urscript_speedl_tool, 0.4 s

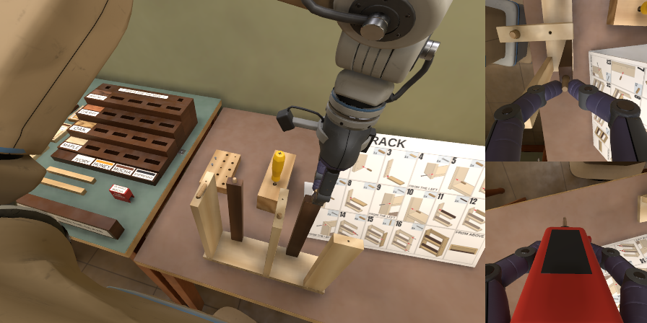R 383 323 52, 0 100 0, -86 0 52, 34, tips 0 -27 145, 0 24 146. L 125 323 227, -3 100 -3, 28 4 96, 3, tips 0 9 146, 0 -11 147. Base. Camera 617, 0 74 67, 100 0 0

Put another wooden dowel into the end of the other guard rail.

speedl(in_tool([0.000, 0.000, 0.000, 0.00, 0.00, 0.00]), a=5) # right
rq_move(216) # right
set_thumb([0.000, 0.000, 0.000]) # right
set_index([0.000, 0.000, 0.000]) # right
speedl(in_tool([0.000, 0.000, 0.000, 0.00, 0.00, 0.00]), a=5) # left
rq_move(230) # left
set_thumb([0.000, 0.025, 0.005]) # left
set_index([0.000, -0.033, 0.008]) # left
set_base([0.000, 0.000, 0.000])
